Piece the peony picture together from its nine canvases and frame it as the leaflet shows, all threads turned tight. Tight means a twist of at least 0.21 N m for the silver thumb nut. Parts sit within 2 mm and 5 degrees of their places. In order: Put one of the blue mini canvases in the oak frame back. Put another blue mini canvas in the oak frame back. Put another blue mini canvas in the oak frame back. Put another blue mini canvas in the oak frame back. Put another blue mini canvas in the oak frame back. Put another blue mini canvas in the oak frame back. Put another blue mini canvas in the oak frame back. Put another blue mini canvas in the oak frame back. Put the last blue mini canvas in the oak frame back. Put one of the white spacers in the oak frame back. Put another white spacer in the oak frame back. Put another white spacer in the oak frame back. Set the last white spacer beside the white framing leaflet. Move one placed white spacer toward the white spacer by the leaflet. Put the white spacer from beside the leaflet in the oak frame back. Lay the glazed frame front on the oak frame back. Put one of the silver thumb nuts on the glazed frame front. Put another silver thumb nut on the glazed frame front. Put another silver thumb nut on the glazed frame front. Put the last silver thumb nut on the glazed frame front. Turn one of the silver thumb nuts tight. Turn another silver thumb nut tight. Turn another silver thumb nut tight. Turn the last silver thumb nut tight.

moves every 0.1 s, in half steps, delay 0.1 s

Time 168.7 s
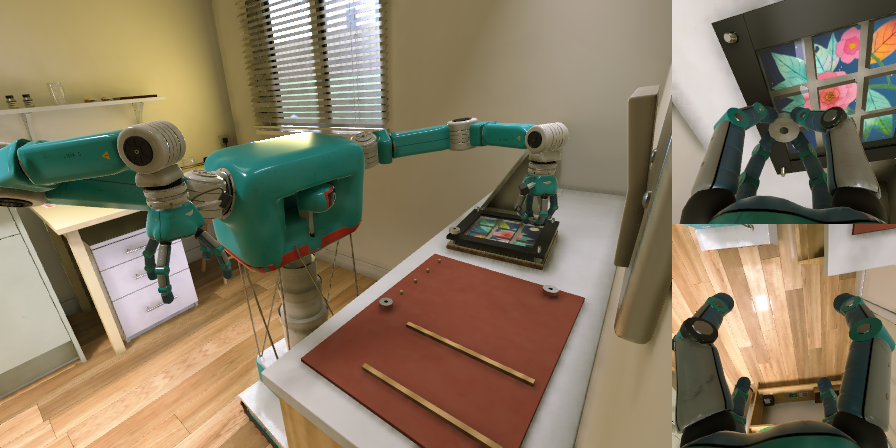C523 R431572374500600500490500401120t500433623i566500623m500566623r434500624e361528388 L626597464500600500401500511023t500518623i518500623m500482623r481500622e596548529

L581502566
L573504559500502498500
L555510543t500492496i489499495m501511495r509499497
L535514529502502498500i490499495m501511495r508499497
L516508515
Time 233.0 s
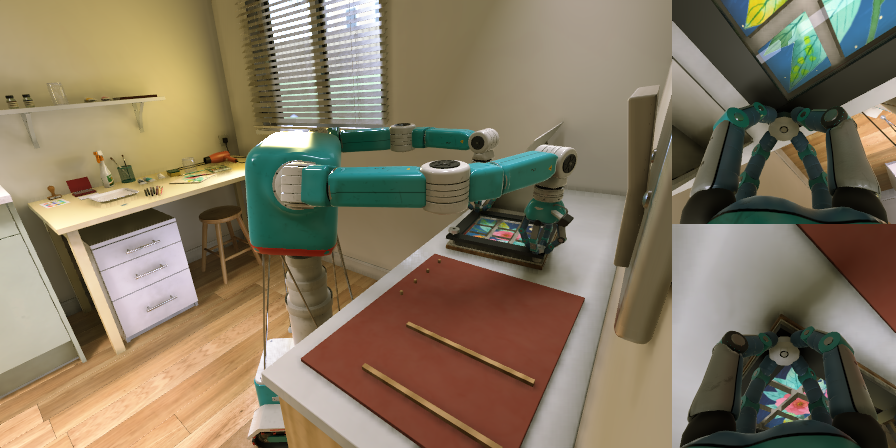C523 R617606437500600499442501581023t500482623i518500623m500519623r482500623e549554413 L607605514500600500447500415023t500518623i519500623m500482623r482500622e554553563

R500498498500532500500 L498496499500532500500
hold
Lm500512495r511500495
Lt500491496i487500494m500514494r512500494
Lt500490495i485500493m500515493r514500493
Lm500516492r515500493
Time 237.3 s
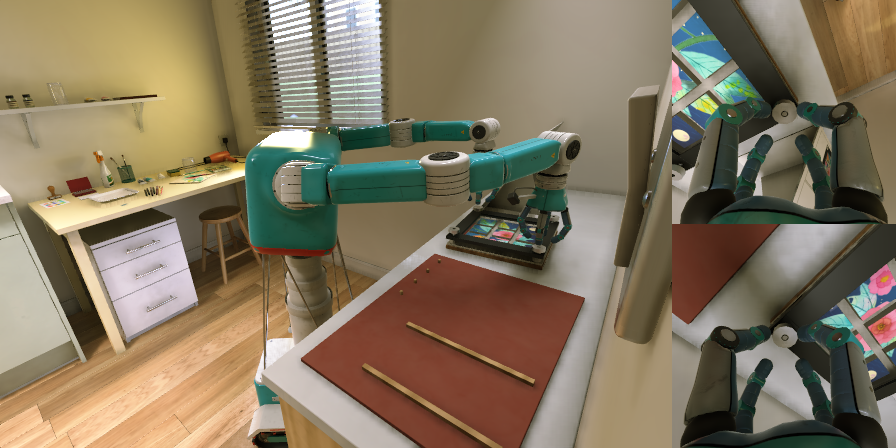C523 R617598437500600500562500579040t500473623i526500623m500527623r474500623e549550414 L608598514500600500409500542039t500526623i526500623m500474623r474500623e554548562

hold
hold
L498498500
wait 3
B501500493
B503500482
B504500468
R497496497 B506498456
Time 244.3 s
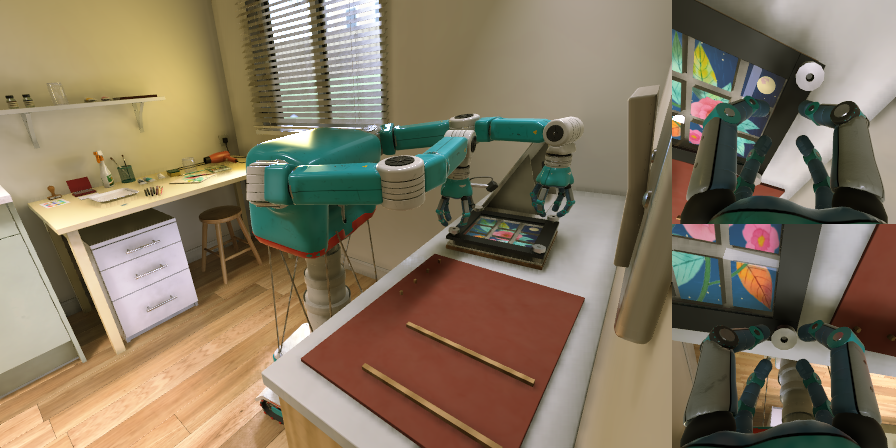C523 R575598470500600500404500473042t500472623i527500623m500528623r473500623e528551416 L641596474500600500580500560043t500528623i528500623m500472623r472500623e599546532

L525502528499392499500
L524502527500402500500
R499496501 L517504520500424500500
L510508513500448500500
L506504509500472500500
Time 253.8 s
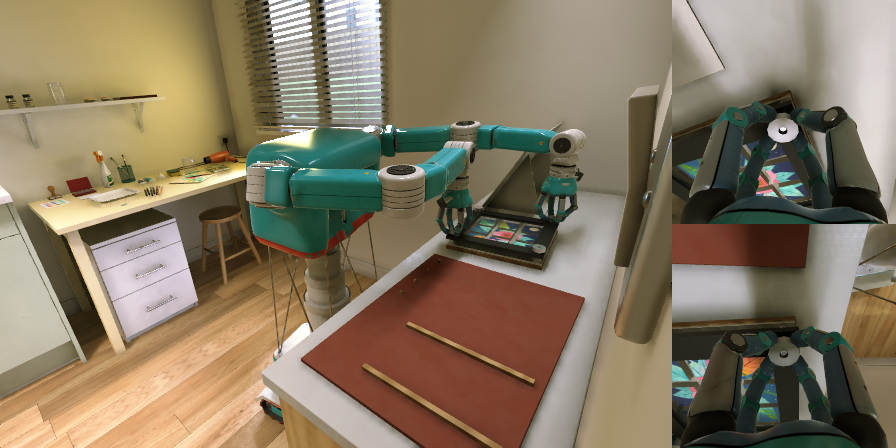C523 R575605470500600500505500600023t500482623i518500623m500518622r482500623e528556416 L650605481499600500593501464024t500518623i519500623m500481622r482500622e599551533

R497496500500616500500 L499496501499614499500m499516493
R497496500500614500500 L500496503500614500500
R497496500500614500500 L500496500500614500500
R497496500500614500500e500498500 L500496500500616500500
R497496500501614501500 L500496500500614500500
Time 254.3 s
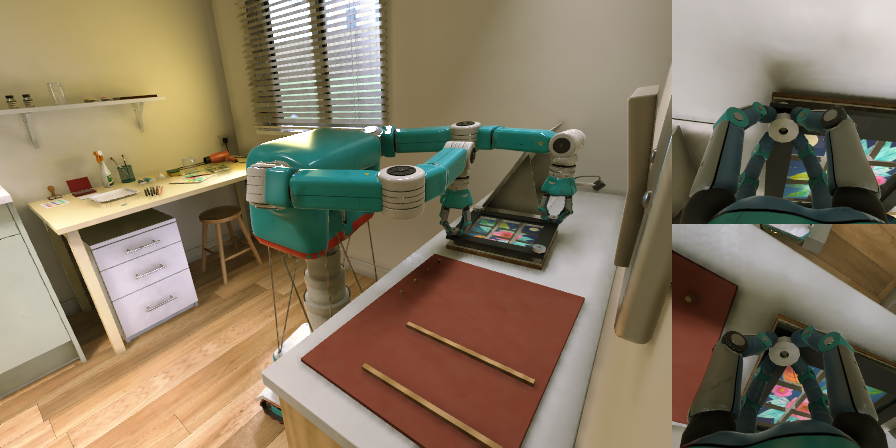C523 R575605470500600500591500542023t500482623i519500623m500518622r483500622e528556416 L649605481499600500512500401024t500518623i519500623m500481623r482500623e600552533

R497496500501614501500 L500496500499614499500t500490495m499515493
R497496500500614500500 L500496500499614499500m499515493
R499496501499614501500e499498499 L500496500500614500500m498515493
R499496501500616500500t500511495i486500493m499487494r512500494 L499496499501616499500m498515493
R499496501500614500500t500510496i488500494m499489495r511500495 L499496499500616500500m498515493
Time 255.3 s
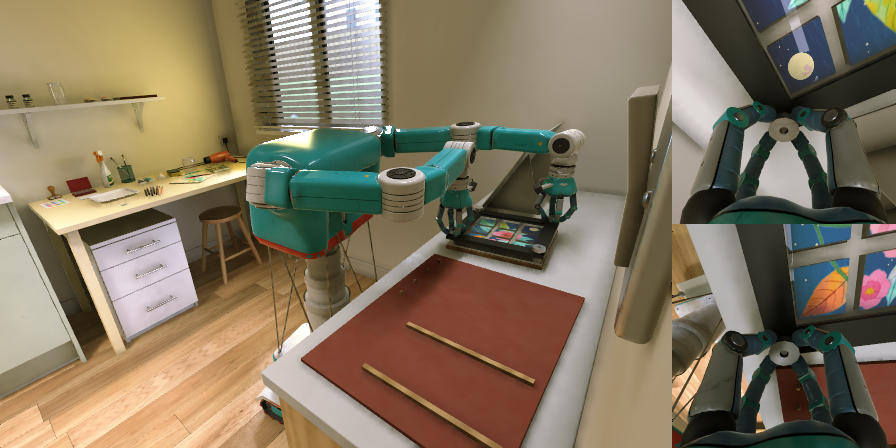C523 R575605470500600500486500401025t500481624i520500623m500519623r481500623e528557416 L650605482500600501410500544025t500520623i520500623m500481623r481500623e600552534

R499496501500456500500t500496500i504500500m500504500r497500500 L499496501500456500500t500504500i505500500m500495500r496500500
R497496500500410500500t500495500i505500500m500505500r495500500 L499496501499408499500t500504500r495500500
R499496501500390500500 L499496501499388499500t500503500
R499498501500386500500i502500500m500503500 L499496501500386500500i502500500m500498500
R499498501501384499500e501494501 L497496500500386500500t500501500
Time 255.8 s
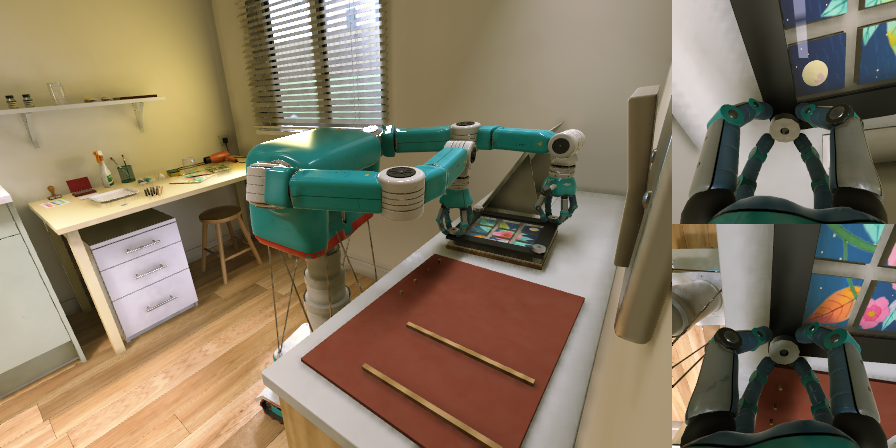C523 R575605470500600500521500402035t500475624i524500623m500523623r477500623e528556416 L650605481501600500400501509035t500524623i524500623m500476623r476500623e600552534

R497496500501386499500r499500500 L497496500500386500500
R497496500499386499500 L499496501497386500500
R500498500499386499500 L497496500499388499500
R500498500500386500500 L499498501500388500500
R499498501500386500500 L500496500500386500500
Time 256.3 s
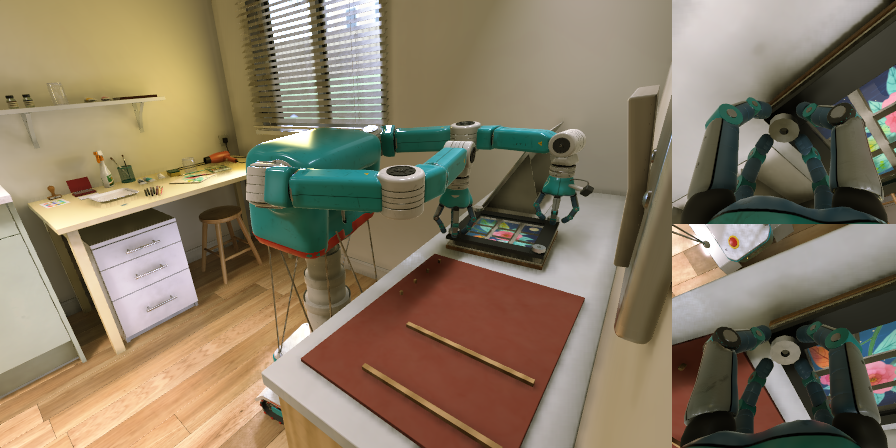C523 R575605470500600500599500484038t500474624i526500623m500525623r475500623e528556416 L650605481500600500454500411037t500526623i525500623m500475623r474500623e600552534

R499498501500386500500e501494501 L499496501500384500500
R499496501500386500500 L497496500499386499500
R499496501500386500500 L499496501499386499500
R499496501500386500500 L499496501500386500500
R499498501500386500500 L499498501500386500500
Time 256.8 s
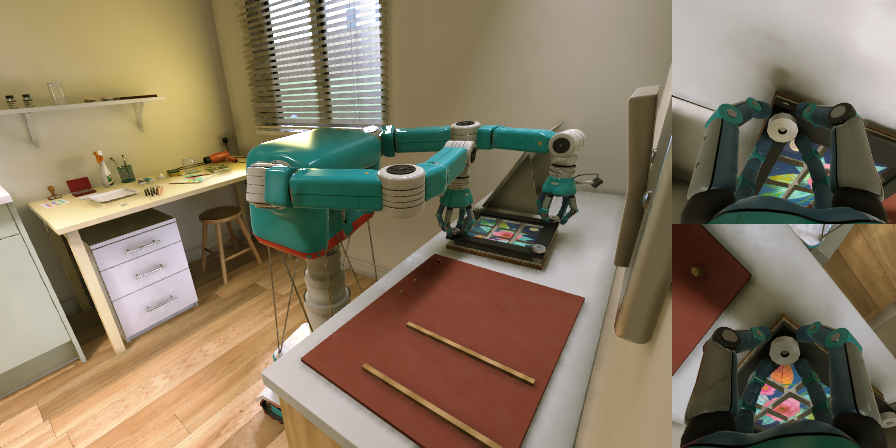C523 R575605470500600500568501573038t500474624i526500623m500525623r474500623e528555416 L650605481500600500548500412037t500526623i526500623m500475623r474500623e600551534

R497498500501386499500e500494497 L499498501500386500500
R497498500501386499500 L499496501500386500500
R500496500499386499500 L499496501500386500500
R499496501499386499500 L499496501499386499500
R499496501500386500500 L499496501499386499500
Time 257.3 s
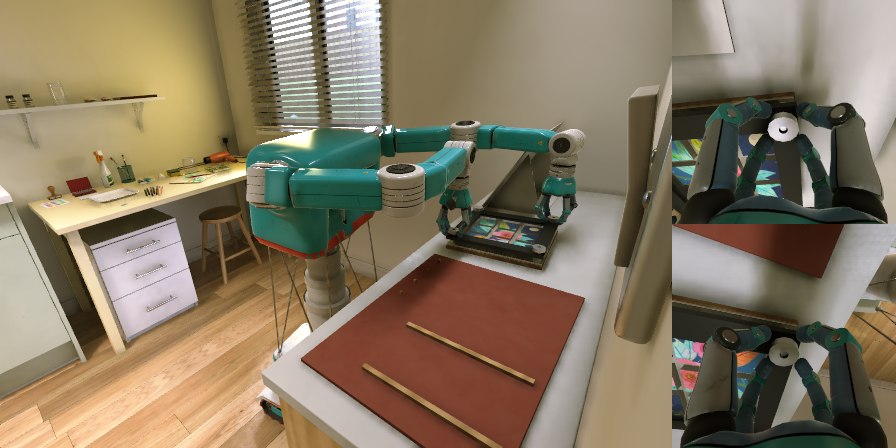C523 R575605470500600500457500591038t500474624i526500623m500525623r474500623e528555416 L650605481500600500599500513037t500526623i526500623m500475623r474500623e600551534

R499498499500386500500 L497498500500386500500
R500498500501386499500e500496500 L499498499500386500500
R499498501501386499500 L500496500500384500500
R499496501499386499500t500506499i496500500m500496500r504500500 L499496501500384500500t500496500i496500500m500503500r504500500
R497498500500386500500i489500500m500489500r511500500 L499498501500386500500t500489500i489500500m500511500r511500500
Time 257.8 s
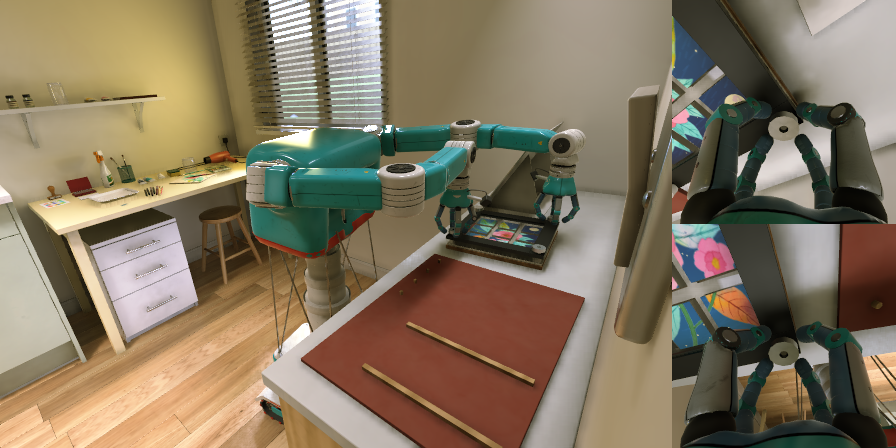C523 R575605470500600500401500516038t500474624i526500623m500525623r474500623e528554416 L650605481500600500545500589037t500526623i526500623m500475623r474500623e600551533

R499498501500394500500t500506500i492500500 L499498501499396499500t500496499i495500499m500505499r505500499
R499498501500434500500t500505500m500495500r506500500 L497496500499434499500t500497500i498500500m500502500r503500500
R499496501500476500500t500505500i499500499m500500499r500500499 L497496500t500498499i498500499m500501500r502500499
Rt500503498i493500497m500494497r507500497 L499496499500496500500t500493497i491500497m500508497r508500497
R499498499t500506496i487500494m500487494r514500494 Lt500489496i486500495m500513495r513500495
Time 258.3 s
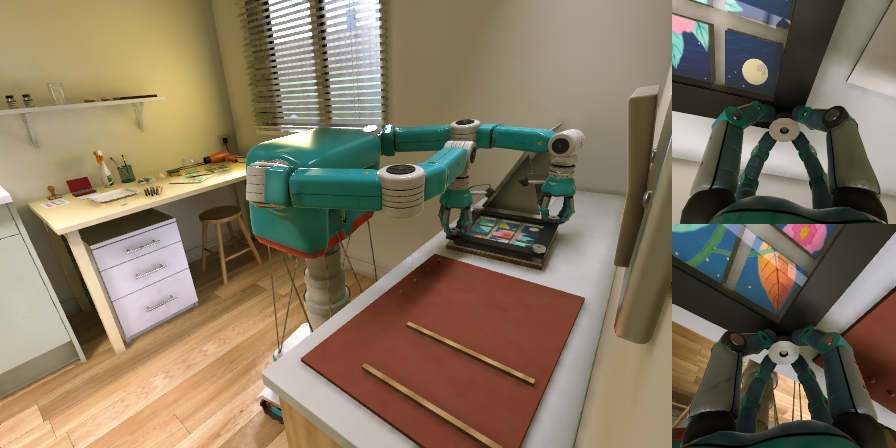C523 R575605470500600500422500438025t500480624i520500624m500519624r481500624e528555416 L650605481501600500464500593027t500520623i521500623m500480623r480500623e600550534

Rt500510494i481500491m500481491r520500490 L497496500i487500495
Rt500511495 Lt500489496i487500494m500512495r513500494
Lt500491496i489500495m500510496r511500495
R499496501500508500500 L499496501500508500500
R499496501499548499500e501494501 L499496501500548500500
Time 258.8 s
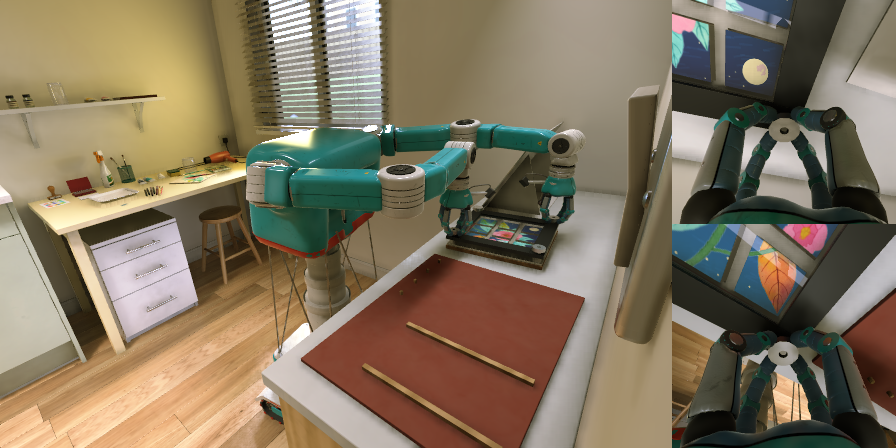C523 R575605470500600500422500437023t500481623i518500623m500517623r482500623e528555416 L650605481500600500464500593023t500519623i519500623m500482623r482500623e600550534

R499496501499592499500 L497496500500590500500
R500496500500610500500 L499496499500610500500
R500496500500614500500 L500496500501614501500
R499496499500616500500e501496501 L499496501501616501500
R499496499500614500500 L499496501500614500500
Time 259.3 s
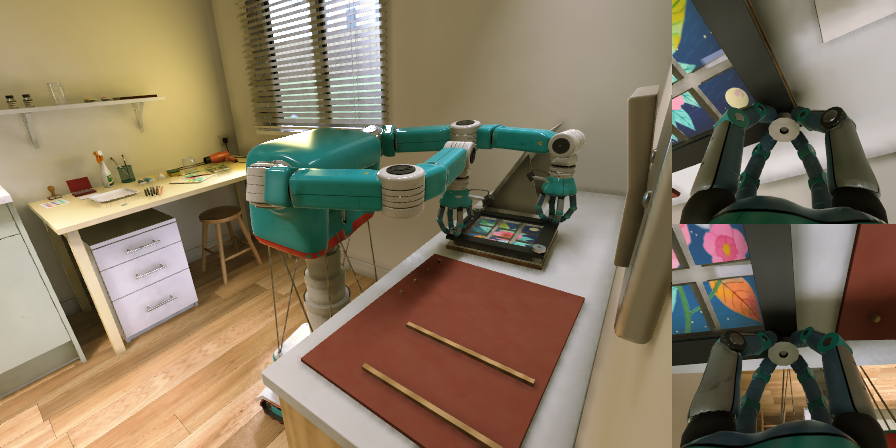C523 R575605470500600500401500511023t500481623i518500623m500517623r482500623e528555416 L650605481500600500541500591023t500519623i519500623m500482623r482500623e600551533

R499496499499614501500 L499496501500614500500
R499496501499614501500 L500496500501614499500
R499496501499614501500e500496500 L500496500501614499500
R497496500500616500500 L500496500500614500500t500491496i487501495m500512495r512501495
R497496500499616501500 L500496500500614500500t500489495i486501493m500514493r513501494
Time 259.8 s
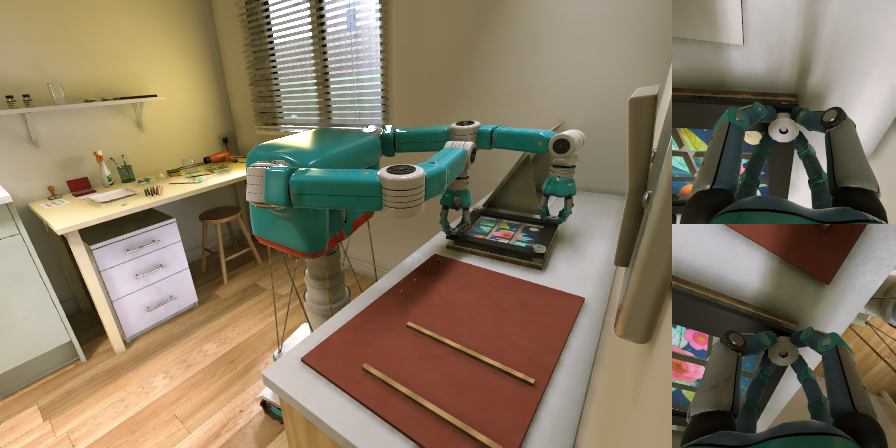C523 R575605470499600500453500588023t500481623i518500623m500517623r482500623e528555416 L649605481500600501598500518023t500518623i519500623m500482623r482500623e600551533

R497496500499614501500 L500496500500614500500i484501492m500515492r515501493
R497496500500614500500 L499496501500614500500t500488495i483501492m500516492
R497496500500614500500 L500496500500614500500t500488494
R497496500499614501500e499496499 L500496500500614500500
R496496501500614503500 L500494500500614500500i484501492r516501492
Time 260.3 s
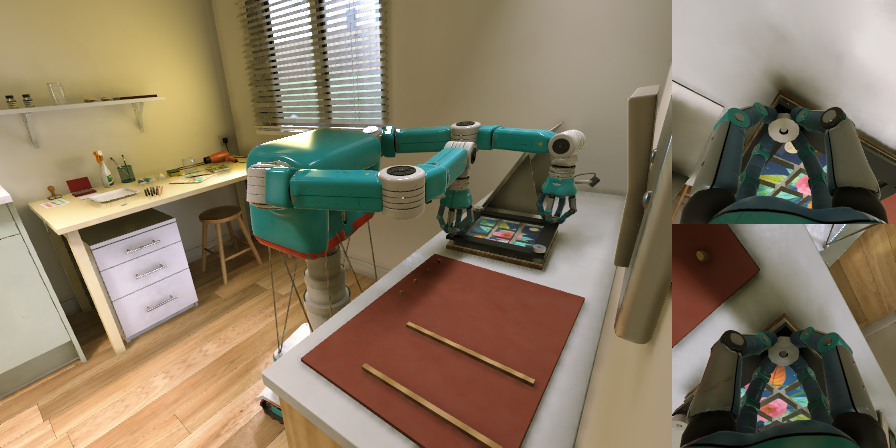C523 R575605470500600500565500576023t500482623i518500623m500518623r482500623e528556416 L650605481500600501553501415023t500518623i518500623m500482623r482500623e600552534

R496496501501614501500 L500494500500616500500
R496496501500614500500 L499496499500616500500
R496494501500614500500 L499494501499614499500
R496494501500614500500e500498500 L499494501499614499500
R496496501500614500500 L499494501500614500500
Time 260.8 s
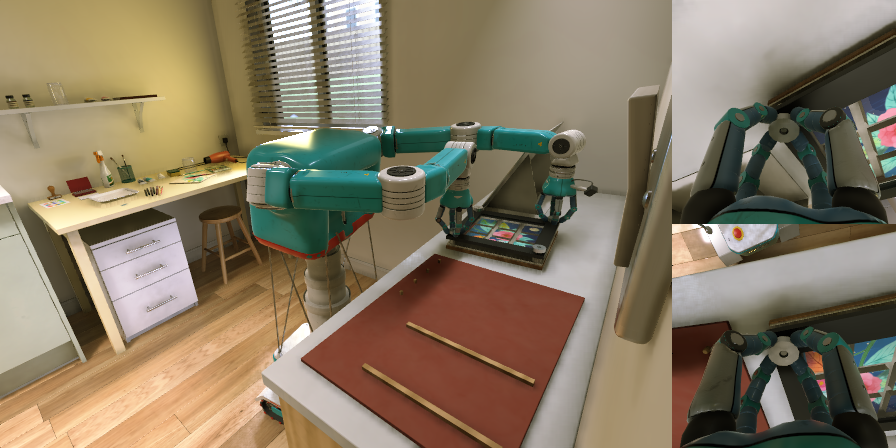C523 R575605470500600501598500478023t500482623i518500623m500518623r482500623e528556416 L650605481500600500450500414023t500518623i518500623m500482623r482500623e600552534

R496494501500616500500i482501491r518501491 L499494501500614500500
R496494501501614501500i482501491r518501491e501498501 L499494501500614500500t500490495i487501494m500513493r513501494
R496494504501614501500t500508496i486501494m500487494r514501494 L499494501501616499500t500494497i492500496m500508496r508500496
R496494504500614500500t500503499i495500498m500495498r505500498 L497494500501616499500t500498499i497500499m500503499r503500499
R496494501500606500500t500499500i501500500m500501500r499500500 L497494500500606500500t500501500i501500500m500499500r499500500
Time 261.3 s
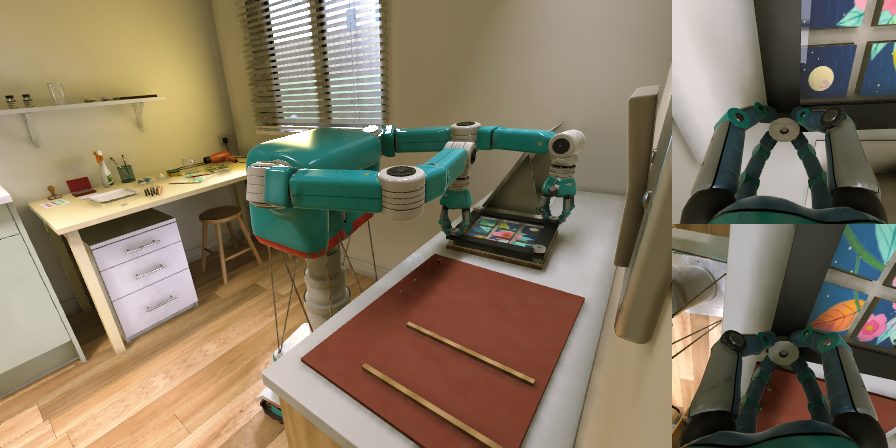C523 R575605470500600501526501404023t500481623i518500623m500518623r482500623e528556416 L650605481500600500400500504023t500519623i519500623m500482622r482500623e600552534

R496496501500566500500t500498500i502500500m500502500r498500500 L499494501500566500500t500502500i502500500m500498500r498500500
R497496503500516500500t500497500i503500500m500503500r497500500 L499496501500516500500t500503500i503500500m500497500r497500500
R499496501500456500500t500496500i503500500m500504500r496500500 L499496501500456500500t500504500i504500500m500496500r496500500
R500496500500410500500t500496500i506500499m500506500r494500500e501492501 L497496500500408500500t500504500i504500500m500495500r495500500
R500496500500390500500t500497500i504500499 L497496500500390500500t500503500
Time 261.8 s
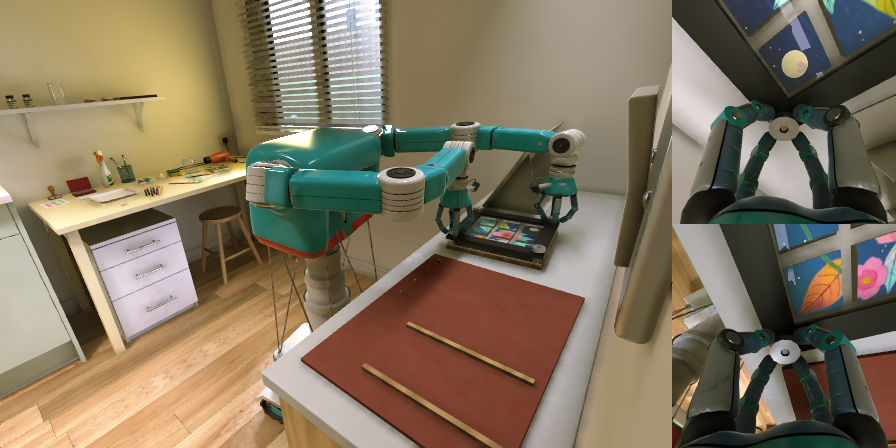C523 R575605470500600501491501400030t500478623i522500624m500521623r479500624e528557416 L650605481500600500408500539030t500522623i522500623m500479623r479500623e600552534

R497494500500386500500m500503500 L499496501500388500500i502500500m500497500r497500500
R497496500501386499500 L499496501500386500500
R499498501501386499500 L499496501499386499500i501500500
R499498501499386499500 L499496501499386499500
R499496501499386499500e501492501 L499498501500384500500
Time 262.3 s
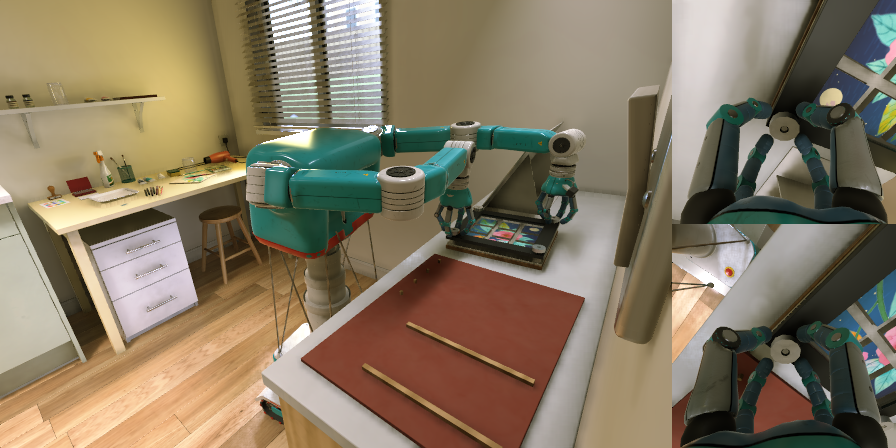C523 R575605470500600501583501444037t500475623i526500623m500526623r474500624e528556416 L650605481500600500421500439037t500525623i525500623m500475623r475500623e600552534

R499496501500386500500 L497496500500386500500
R500496500500386500500 L497496500499386499500
R499498501500386500500 L499496501499386499500
R499498501500386500500 L499498501500386500500
R499498501500386500500e499494499 L499496501500386500500
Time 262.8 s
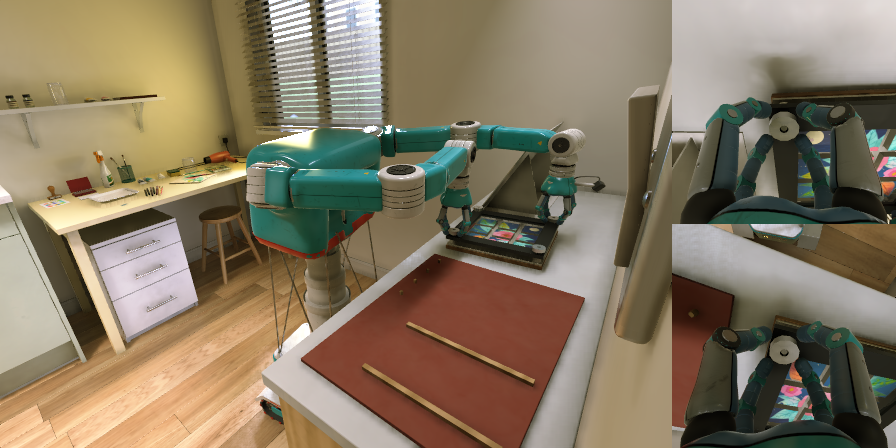C523 R575605470499600500593501537037t500475623i526500623m500525623r474500624e528555416 L650605481501600500508500400037t500525623i526500623m500475623r474500623e600551534

R499498501501386499500 L499496501500386500500
R499496501501386499500 L499496501499386499500
R497496500499386499500 L497496500499386499500
R497498500499386499500 L499496501500386500500
R499498501500386500500e499494499 L499498501500386500500
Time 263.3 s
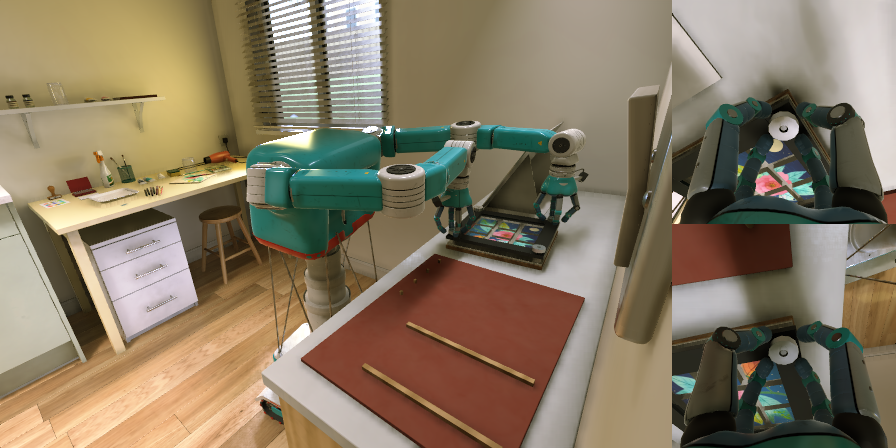C523 R575605470500600500500500600037t500475623i526500623m500525623r474500624e528555416 L649605481500600500595500470037t500525623i526500623m500475623r474500623e600551534

R500496500500386500500 L499496499500386500500
R500496500499386499500 L499496501500386500500
R499498501500386500500 L499496501499386499500
R499498501500386500500 L499496501499386499500
R499498501501386499500e497496494 L499498501499386501500
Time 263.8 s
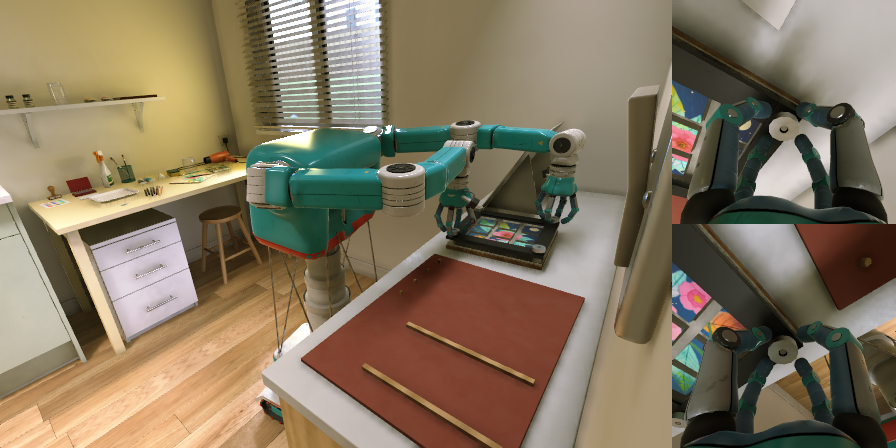C523 R575605470500600499411500546037t500475623i526500623m500526623r474500624e528555416 L650605481500600500571500570037t500525623i526500623m500475623r474500623e600551533

R497498500501386499500t500504500i496500500m500495500r506500500 L499498501500386500500t500495500i495500500m500503500r504500500
R497498500500386500500t500511500i489500500m500489500 L499498501500386500500t500494500i489500500m500511500r511500500
R499498501500392500500t500508500m500494500r506500500 L499498501499392499500t500494500i494500500
R499498501500434500500t500499500i495500500m500494500r507500500 L499498501500434500500t500494500i494500500m500505500r505500500
R497498500500478500500t500503498i497500498m500496498r504500498 L499498501500478500500t500498499i497500499m500502499r502500499
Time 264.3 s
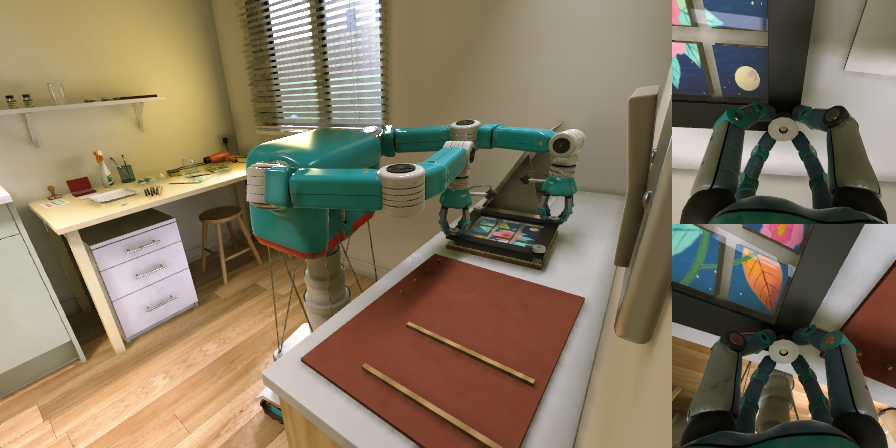C523 R575605470500600500416500445025t500480624i520500624m500519624r479500624e528555416 L650605481500600500473500596026t500520624i520500624m500481624r481500624e600551534

Rt500509496i492500495m500490495r509500495 Lt500495497i490500496m500508496r508500496
Rt500514494i485500492m500485492r514500492 L499498501t500491495i484500492m500515493r515500492
R499496501500508500500t500512495m500486493r513500494 L499496501500508500500t500489494i481500490m500518491r518500491
R499496501500548500500t500510496i489500495m500489495r510500496 L499496501500548500500i482500491m500517492
R499496501500592500500e499496499 L499496501500590500500t500490495m500516492r516500492
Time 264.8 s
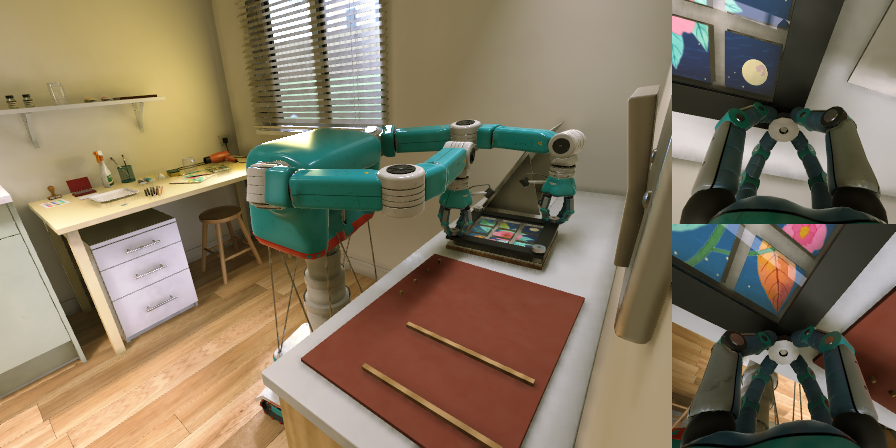C523 R575605470500600500421500439023t500481623i519500623m500517623r482500623e528555416 L650605481500600500466500594023t500518623i518500623m500482623r482500623e600551534

R499496501500610500500 L499496501500610500500
R499496501500612500500 L499496501500614500500
R497496500500614500500 L499496501501616499500
R497496500499614501500 L499496501501614499500
R497496500499614501500e501496504 L499496501500614500500
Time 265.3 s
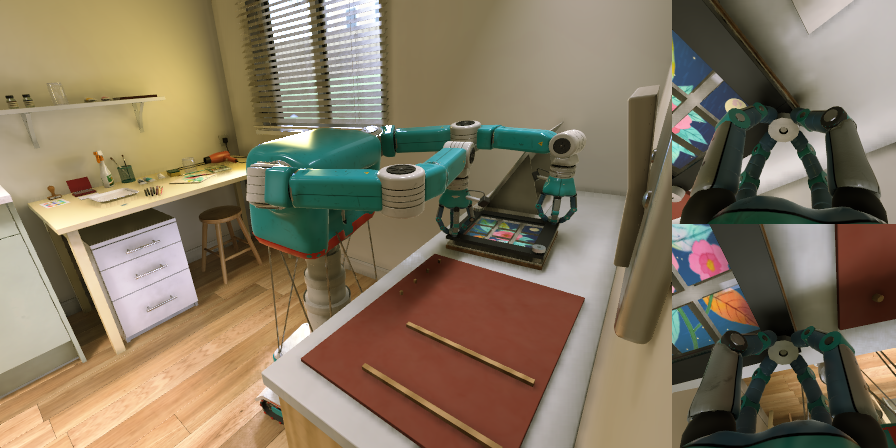C523 R575605470500600500402500521023t500481623i519500623m500517623r482500623e528555416 L650605481499600500550501586023t500518622i518500623m500482623r482500623e600551533

R497496500500614500500t500511495i488499494m500487494r512499494 L499496501500614500500
R497496500500616500500t500512494i486499493m500486493r514499493 L499496501499614499500
R497496500499614501500t500513494i484499493m500484492r515499492 L499496501499614499500
R497496500500614503500i485499493r515499492e500498500 L500496503501614499500
R497496500501616501500i485499493r515499493 L500496503501614499500
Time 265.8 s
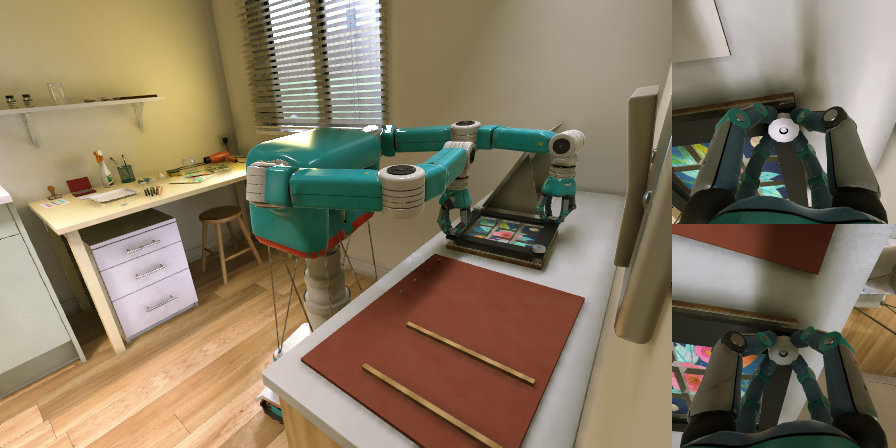C523 R575605470500600499484501599022t500481623i518500622m500517623r482500623e528555417 L650605481500600500599500485022t500518622i518500623m500482623r482500623e600551534

R496496499500616500500i485499493r515499493 L500496503500614500500
R496496499499614501500 L500496503500614500500
R497496500499614501500 L500496503501614499500
R496496501500614500500e499498496 L500496503500614497500
R496496501500614500500 L500496503500614500500
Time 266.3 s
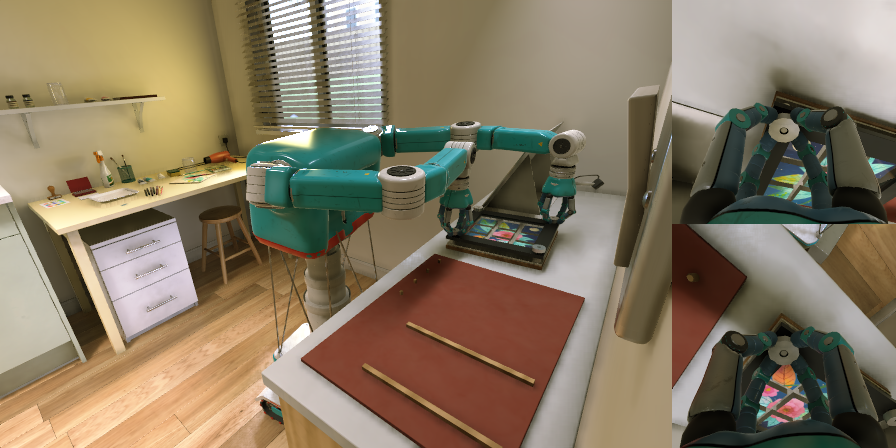C523 R575605470500600500573500569022t500482623i518500623m500518623r482500623e528556417 L650605481500600500543500410022t500518622i518500623m500482623r482500623e600552533

R496496501501614501500i485499493r515499493 L500496503500616500500
R496496501501614501500i485499493r515499493 L500496503500614500500
R496496501500614500500i484499493r515499493e499498499 L500496503500614500500
R496496501500614500500i484499492r514499493 L500496503500614500500
R496496501501614501500i484499492r514499493 L500496503500614500500
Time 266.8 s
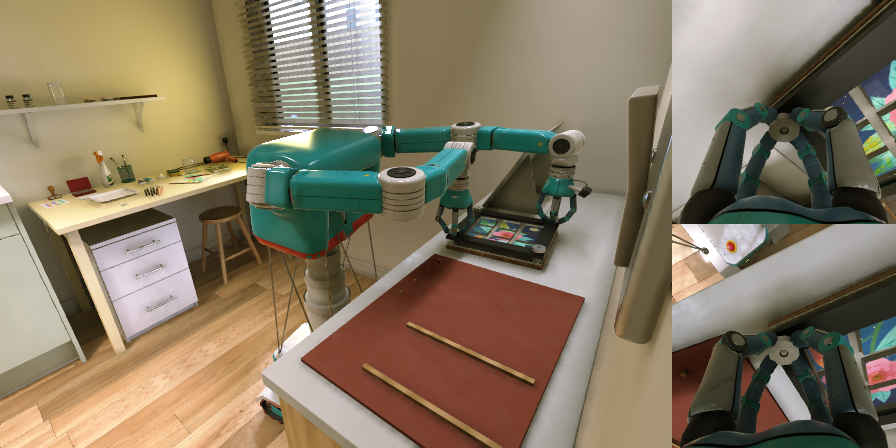C523 R575605470500600500591500458022t500482623i518500623m500518623r482500623e528556416 L650606481500600500432500426023t500518622i518500623m500482623r482500623e600552534

R496496501501614501500i484499492r514499493 L500496503500614500500
R496496501499614501500t500509496i488499494m501487494r511499495e500500500 L500496503500614500500t500492497i487499494m499512495r513499495
R497496503499614501500t500503499i496500499m500496499r504500499 L500496503500614500500t500497499i495500498m500504498r504500498
R497496503500608500500t500499500i501500500m500501500r499500500 L500496503501608499500t500501500i501500500m500499500r499500500
R497496503500566500500t500498500i502500500m500502500r498500500 L500496503501566499500t500502500i502500500m500498500r498500500
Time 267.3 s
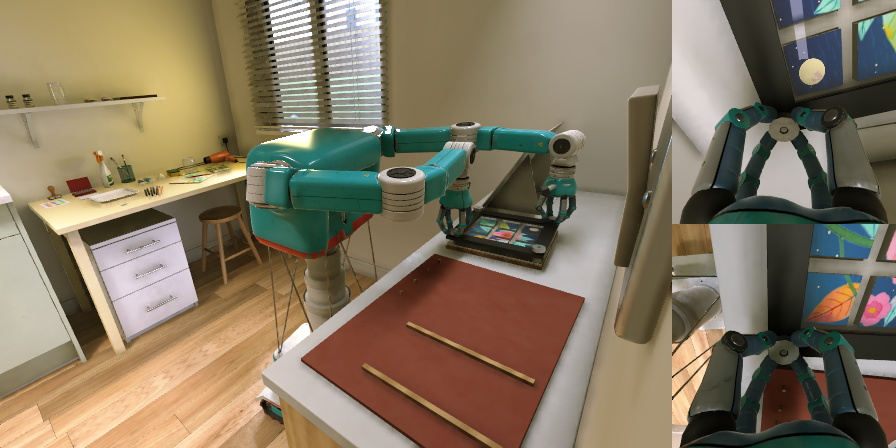C523 R575605470500600500505500400023t500481623i519500623m500518623r482500623e528557416 L650606481499600500403499526023t500519623i519500623m500482623r482500623e600552533

R499498501500514500500t500497500i503500500m500503500r497500500 L500496503500514500500t500503500i503500500m500497500r497500500
R499496501500456500500t500496500i504500500m500504500r496500500 L499496501500456500500t500504500i503500500m500496500r495500500
R497494500500410500500t500495500i505500500m500506500r495500500e499492496 L497494500500410500500t500505500i505500499m500495500r494500500
R499494501500390500500r495500500 L497494500499390499500t500503500
R500496500500386500500i502500500 L499496501499386499500i503500499m500497500
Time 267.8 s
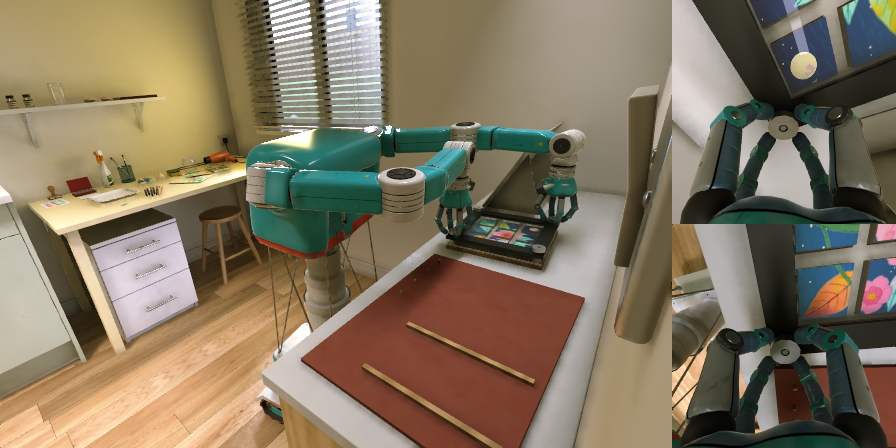C523 R575605470500600500500500400031t500477624i523500623m500522624r478500623e528557416 L650605482500600500405500530031t500523623i523500624m500478623r478500623e600552533

R499496501501384499500 L499496501500384500500i501500500
R497496500501386499500 L497496500499386501500
R499496499500386500500e499492499 L497496500499386499500
R499498501499386499500 L499496501499384499500t500501500
R499498501499386499500 L499496501500386500500
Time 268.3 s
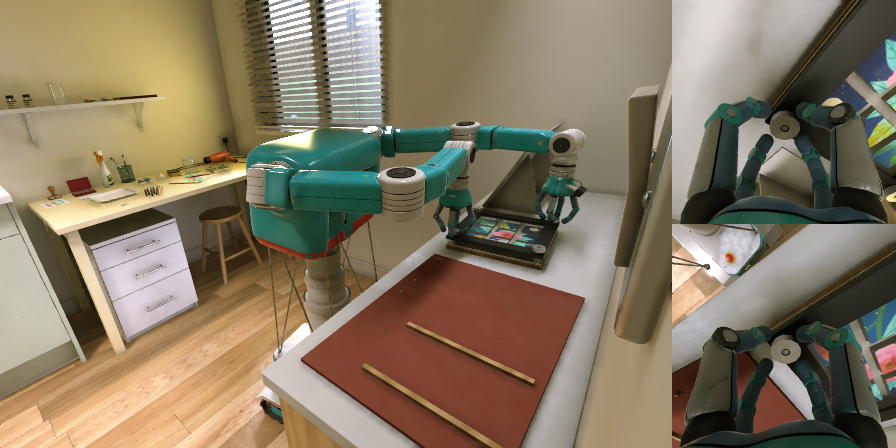C523 R575605470499600501593501463038t500474623i526500623m500526624r474500623e528556416 L650605482500600500437500423037t500525623i526500623m500475623r475500623e600552534

R499498501500386500500 L499498501500388500500
R500496500500386500500 L499498501500386500500
R499498501500386500500e499494499 L499496501499386499500
R499498501500386500500 L497496500499386499500
R499496501500386500500 L499496501500386500500
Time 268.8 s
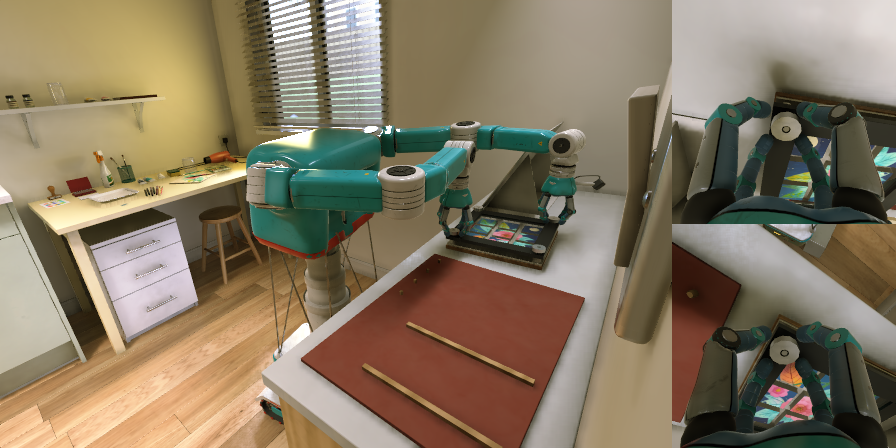C523 R575605470499600500576500565038t500474623i526500623m500526624r474500623e528555416 L650605482500600500539500408038t500526623i526500623m500475623r475500623e600552534

R499496501500386500500 L500498500500386500500
R499498501501386499500 L499496499500386500500
R499498501501386499500e500496500 L499496501500386500500
R499498501499386499500 L499496501500386500500
R499496499499386499500 L497498500499386499500
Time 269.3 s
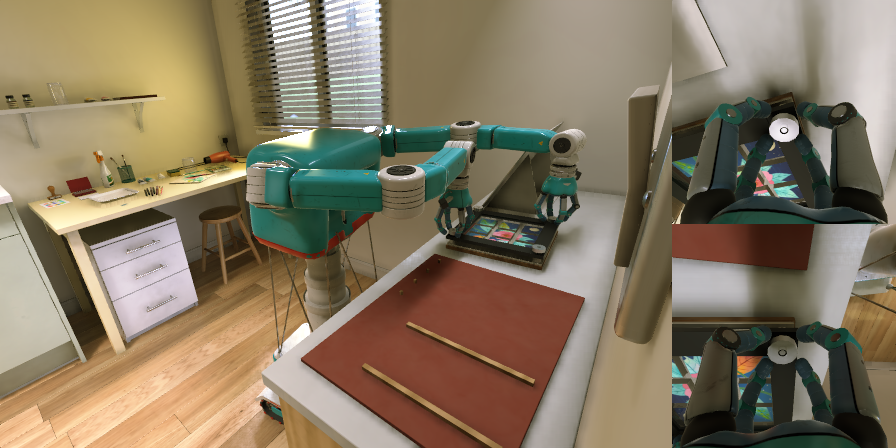C523 R575605470499600500478500598038t500474623i526500623m500526624r474500623e528555416 L650605482500600501600500491038t500526623i526500623m500475623r475500623e599551533

R497498500500384500500 L497498500499386499500
R499496501500386500500 L499496501500386500500
R499496501500386500500 L499496501500386500500
R499498501501388499500e500494497 L499496501500386500500
R499500501501386499500t500505500i495500500m500495500r504500500 L499498501499386499500t500496500i496500500m500504500r504500500
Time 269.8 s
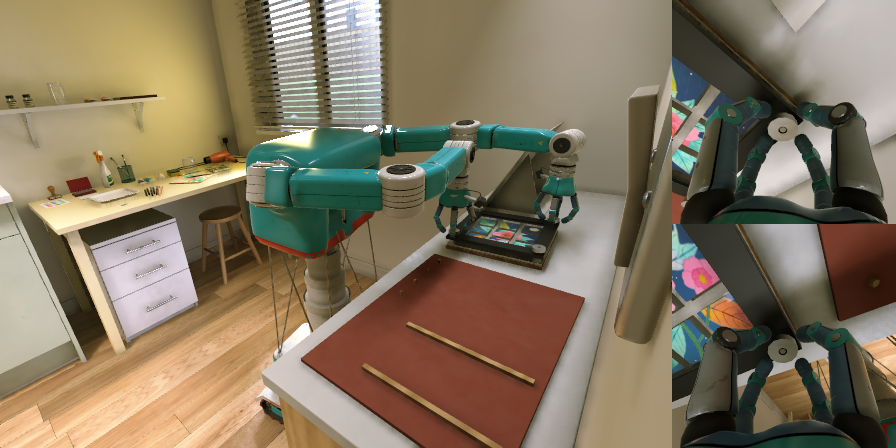C523 R575605470500600499403500526038t500474623i526500623m500526624r474500623e528555416 L650605482500600500555500584038t500526623i526500623m500475623r475500623e599551533

R499498499499386499500t500511500i489500500m500489500r511500500 L499498501499386499500t500489500i489500500m500511500r511500500
R499498501500394500500t500505498i494500498m500493498r506500498 L499498501500394500500t500496499i495500498m500505498r505500498
R499500501500434500500t500502500i497500500m500496500r502500500 L497498500499434501500t500498500i497500500m500502500r502500500
R497500500500476500500t500503499i497500499m500498499r501500500 L499498501500476500500t500499499i498500499m500502499r501500499
Rt500508498i491500497m500492497r507500498 Lt500494499i492500498m500508498r508500498
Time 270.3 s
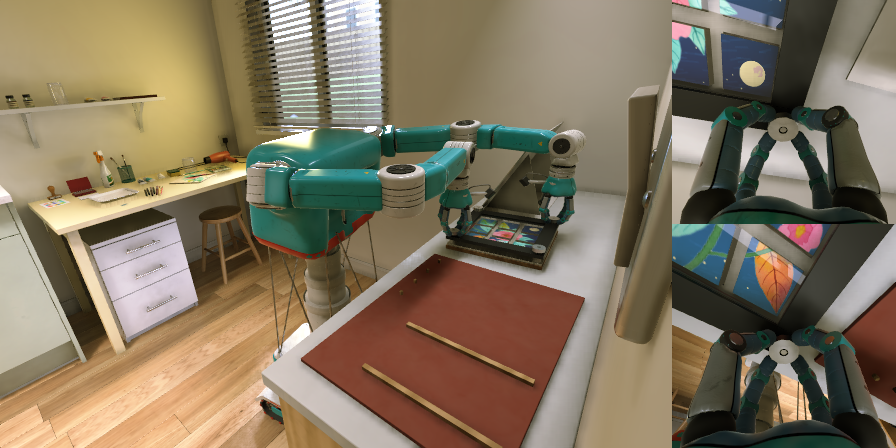C523 R575605470500600500421500439026t500480623i520500623m500519623r480500622e528555416 L650605481500600500466500594027t500520623i520500623m500480623r480500622e600551534

Rt500512495i484500493m500486494r514500494 Lt500490496i486500494m500514494r514500494
R499498501500508500500t500514494i481500491m500483492r517500492 L499496501500508500500t500492497i487500495m500513495r512500496
R499498501500546500500i482500491 L499496501500546500500
R499496501500588500500t500509496i488500495m500489496r510500496e499496499 L499496501500588500500
R499496501500608500500 L499496501500608500500r511500495
